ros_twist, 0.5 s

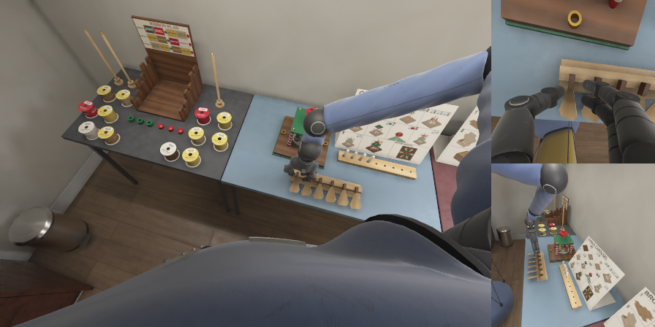R 504 -309 66, 9 -9 -99, -34 -94 6, 29, tips 0 -26 177, 15 25 178, -15 25 178. Base. Camera 121 -16 931, 48 -6 -88, -12 -99 0

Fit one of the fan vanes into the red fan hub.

twist: {linear: {x: 0.003, y: 0.003, z: -0.046}, angular: {x: -0.02, y: 0.05, z: 0.00}}
gripper: {position: 0.021}
thumb: {thumb_x: 0.000, thumb_y: 0.013, thumb_z: -0.004}
index: {index_x: 0.000, index_y: -0.009, index_z: -0.002}
middle: {middle_x: 0.000, middle_y: -0.009, middle_z: -0.002}
cmd_vel: {linear: {x: 0.000, y: 0.000}, angular: {z: 0.000}}
